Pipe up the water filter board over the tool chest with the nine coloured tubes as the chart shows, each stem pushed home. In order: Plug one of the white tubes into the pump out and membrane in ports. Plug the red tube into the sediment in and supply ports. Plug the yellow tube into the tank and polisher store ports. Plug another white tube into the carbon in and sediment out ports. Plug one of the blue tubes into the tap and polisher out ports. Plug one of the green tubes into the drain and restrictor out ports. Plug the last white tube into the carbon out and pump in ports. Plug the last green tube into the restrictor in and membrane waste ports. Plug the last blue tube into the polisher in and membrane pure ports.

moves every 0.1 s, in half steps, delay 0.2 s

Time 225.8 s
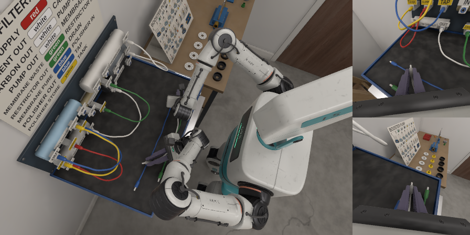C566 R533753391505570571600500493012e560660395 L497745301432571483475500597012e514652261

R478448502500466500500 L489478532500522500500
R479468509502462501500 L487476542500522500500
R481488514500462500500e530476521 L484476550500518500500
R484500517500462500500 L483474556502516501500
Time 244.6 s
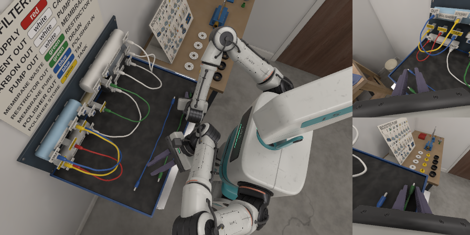C566 R546753389507570571600500491027e561660397 L500715289435571471459500591024e527636242

hold
hold
hold
hold
hold
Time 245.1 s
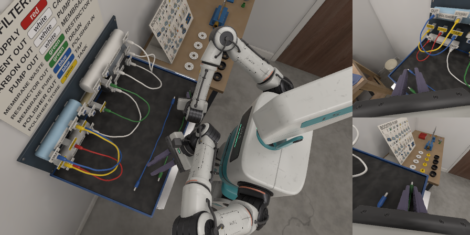C566 R545753389507571571600500491012e561660397 L500715289435571471459500591024e526636242

R498484499500490500500
R494470500500478500500 L503504503500498500500
R489472500500470500500 L514524512500484500500
R487484499500464500500e517474505 L525544523500470500500
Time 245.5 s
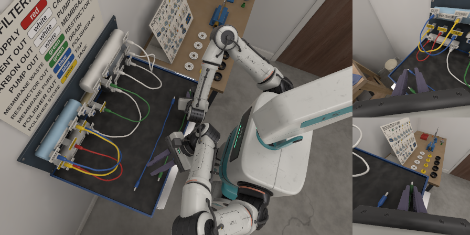C566 R545751388502571571600500496012e562659397 L500715289435571471459500591024e527636242

R487492501500462500500e517478505 L529554529500466500500
R487492499500462500500e517482511 L531556530500466500500
R486492496500464500500e518484514 L532556528500464500500
R486492498500464500500 L531556530501464498500
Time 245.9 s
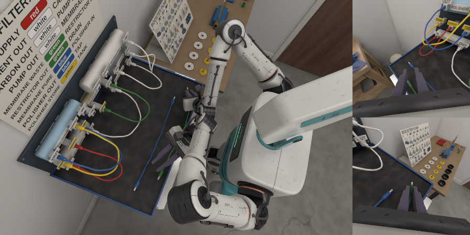C566 R542747388483571569597500524012e566653399 L506724294443570458440500580024e524638258

R487494499500462500500 L531556530501466498500
R488492497500464500500 L530554528502466501500
R493496497498478499500 L532554528502466501500
L529550529501468498500
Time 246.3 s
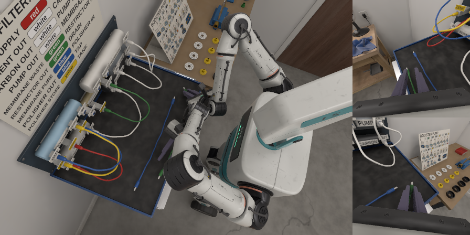C566 R539746388464571561586500551012e570650403 L513737300457570443421500561024e522646277

L516532518501480498500
hold
hold
hold
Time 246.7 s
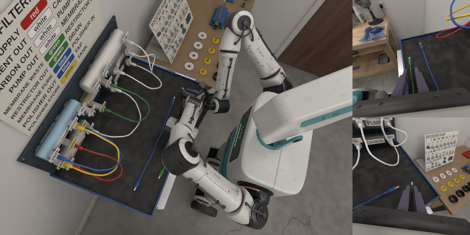C566 R538745388461571558583500556012e573649405 L517745305469570436410500544024e521656288

hold
L487506473500502500497e497488481
L476510444500504500496
L471510434
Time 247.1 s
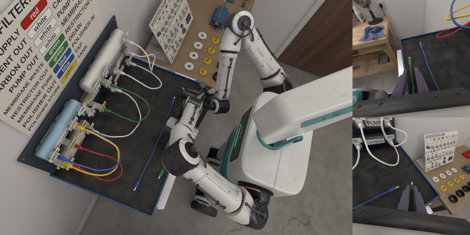C566 R539745388461571558583500556012e573649405 L517746305469571437411500545024e521656288

L475512440500502500500
L484514465
L494514489
L497510503
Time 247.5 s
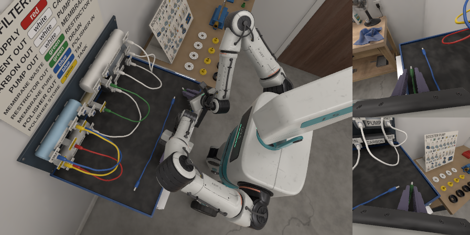C566 R538745387461571558583500556012e573649405 L512748291467571438412500547024e517653278

L493504506
L491500505
L492502503
L497512501
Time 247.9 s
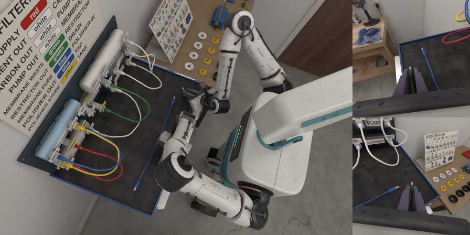C566 R539745388461571558583500556012e573649405 L510750291467571437412500547020e517655278

L502522501
L500520500
hold
hold
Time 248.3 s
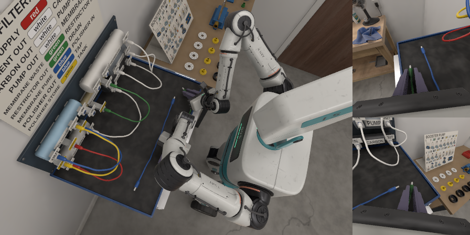C566 R539745388461571558583500556012e573649405 L510753292467571437412500547020e516657279

hold
L500502500500502500480
hold
hold
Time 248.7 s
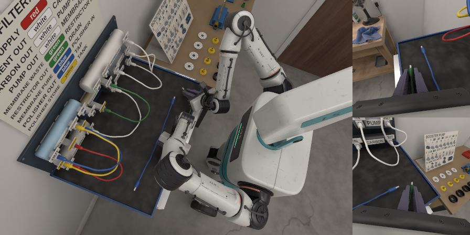C566 R539745388461571558583500556012e573649405 L510753292467571437412500547020e516657279

hold
hold
hold
hold
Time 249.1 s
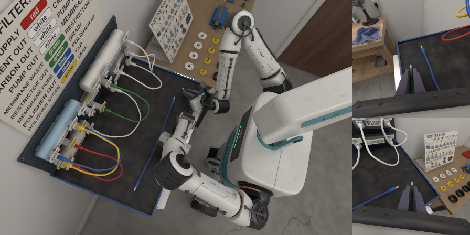C566 R539745388461571558583500556012e573649405 L510753292466570438412500547013e516657279

hold
R490490498501490498500 L492474508500512500500e511476494
R478482495502482496500 L485446515500524500500e520456484
R472474495501480498500 L482438523500532500500
R464468494500482500500 L478446528500536500500
R459462494500484500500 L472458530500538500500
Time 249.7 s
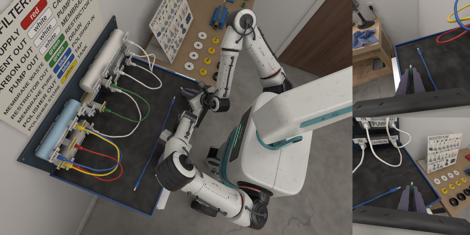C566 R536743387458571556579499561012e575648407 L508747294461571441417500555012e518652277

R457460495500486500500 L470466531500538500500
R457460495500488500500 L472470532500538500500
R458462496500488500500 L472470532500538500500
R457460495499488502500 L472470530500538500500e508478471
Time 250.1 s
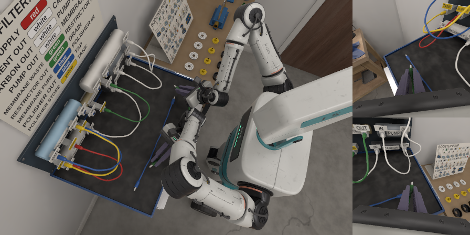C566 R527735386452571550571498571012e582644410 L503737300446571455436500577012e521646272

R458460496499488502500 L472470530500538500500e508478466
R458460496499488502500 L472470532499538502500e505484461
R457460495499488502500 L472472532502538501500e503490456
R457460495499488502500 L472472532502538501500
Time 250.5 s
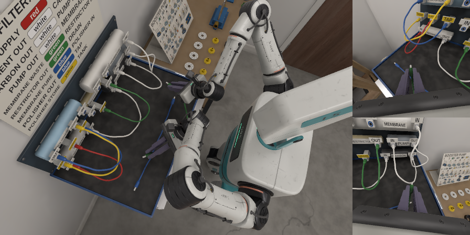C566 R518726385447572546564499577012e586642412 L496730307435571472461500592012e522641265

R458460496502488501500 L474470530500538500500
R458462496502488501500 L474470532500538500500
R457460495499488502500e507494499 L474470532500538500500
R457460495499488502500 L474470532500538500500
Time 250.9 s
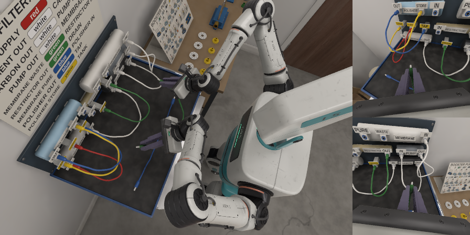C566 R509717384443571541557499582012e588642413 L490724314430571493490500599012e522639255

R458460496499488502500 L471472533502538501500
R459462494500488500500 L455478540502538501500
R457462495500488500500 L438486550500534500500
R457462495499488502500 L423500555500522500500e480522511
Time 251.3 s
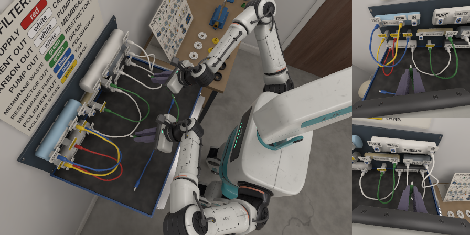C566 R499708383439571535549499587012e589641413 L484717321431571513519500598012e522641243

R458462496499488502500 L414512555500510500500e478522538
R458460496499488502500 L418518552e476528546
R460462496499488502500 L426520543e477528545
R476476496 L437518532e482526538
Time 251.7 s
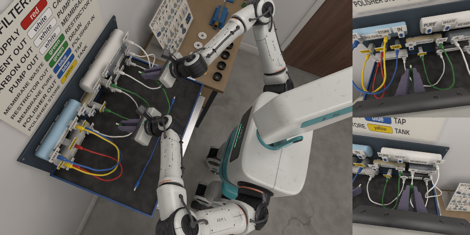C566 R490700382436571529541500591012e588641412 L468717333434571525536500593012e517646244

L451516525e486522529
L472510514e493514517
hold
hold
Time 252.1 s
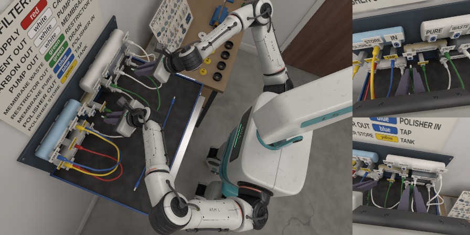C566 R484695381434571525536500593012e587641411 L453721341434571525536500593012e513652253

hold
R500500500501500498500
hold
hold
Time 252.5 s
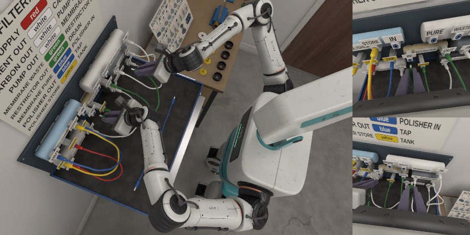C566 R484695381434570525536500593012e587642412 L452721341434571525536500593012e513653254

L484500506
L469500511
L472500510
L482500508
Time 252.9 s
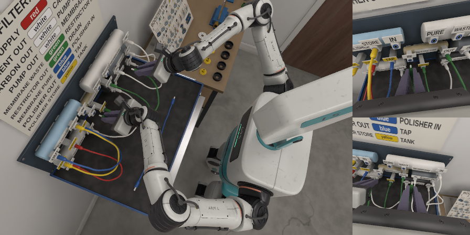C566 R484695381434571526536500593012e587642411 L451721342434571525536500593012e513653254

L489500506
L490500502
hold
hold
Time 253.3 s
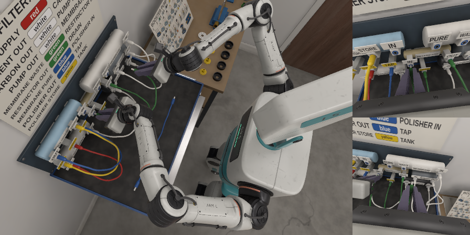C566 R484695381434571526536500593012e587642411 L446721343434571525536500593012e512655257

L481498503502500505500
L466498508
L453496509503502508500
L443494511504502510500
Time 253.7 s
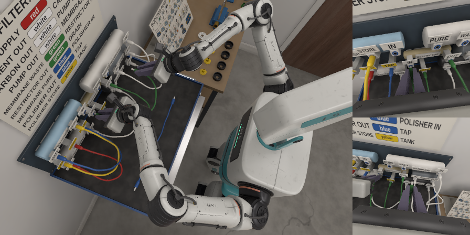C566 R484694381434571526536500593012e587642411 L445721344434571526536500593012e512656257

L439494511
L449494509
L468496504502498510500e502494505
L488498502500496504500
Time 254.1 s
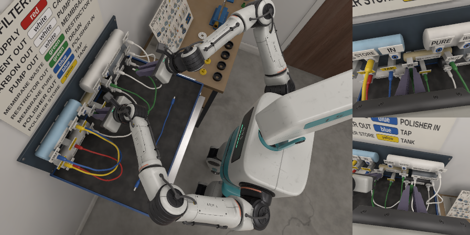C566 R485694380434570526536500593012e587642411 L443721345435571527538500593013e511658258

L496498500
L500498500501498503500
R500500500 L500498500
hold
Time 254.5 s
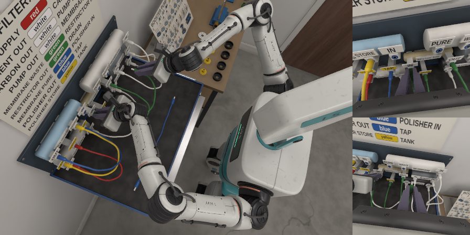C566 R484695381434571526536500593012e586641411 L443721345434571525536500593012e511656259

hold
hold
L503498499500500500512
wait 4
L500502500
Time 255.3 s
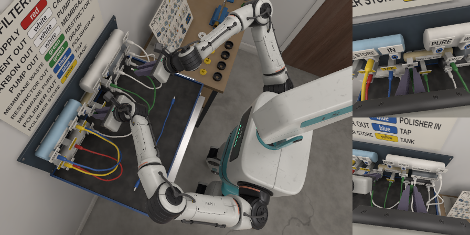C566 R484695381434571525536500593012e587641411 L443721345434571525536500593019e511656258

L503498499
L525478491
L552456480
L570446473
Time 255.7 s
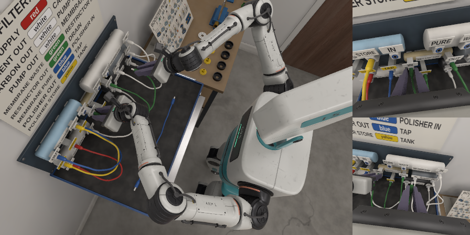C566 R484695381434571525536500593012e587641411 L443721344434571525536500593024e511656258

L578448470e530454458
L582460460500494500500e533454462
R498500495 L580474453498488499500e532462466
R482502466 L567504443499478497500e523474481
